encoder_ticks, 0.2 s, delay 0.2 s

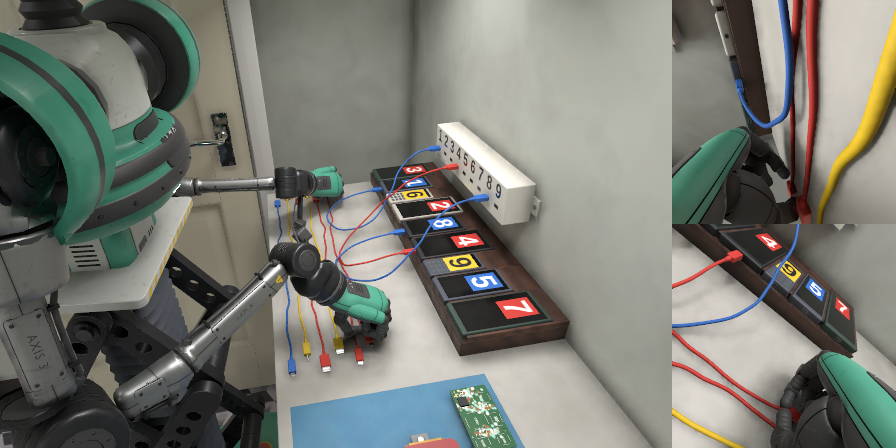R joints -2 18 -41 116 -12 -73 40, 359 -35 846, 0 0 -100, 99 12 0, 0, tips 17 37 106, 19 52 108, 7 44 69, -10 41 62, -22 40 55. L joints -30 13 11 115 -44 -51 5, 311 488 860, -6 84 -54, -100 -8 0, 12, tips 14 -28 124, 15 -66 125, 6 -44 75, -10 -40 66, -21 -39 60. Torso joints 364. Base. Camera 313 -586 1418, 1 85 -52, 100 -5 -6
2027,2249,1578,3370,1909,1223,2504,0,17,37,106,19,52,108,7,44,69,-10,41,62,-22,40,55,1711,2198,2171,3355,1547,1467,2109,12,14,-28,124,15,-66,125,6,-44,75,-10,-40,66,-21,-39,60,364,0,0,2048

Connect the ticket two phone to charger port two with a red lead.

2029,2248,1578,3368,1909,1221,2503,0,18,41,104,20,49,106,7,44,69,-10,41,62,-21,40,55,1708,2208,2168,3354,1552,1461,2116,0,16,-45,119,18,-49,120,6,-44,72,-10,-41,63,-21,-39,58,363,0,0,2048
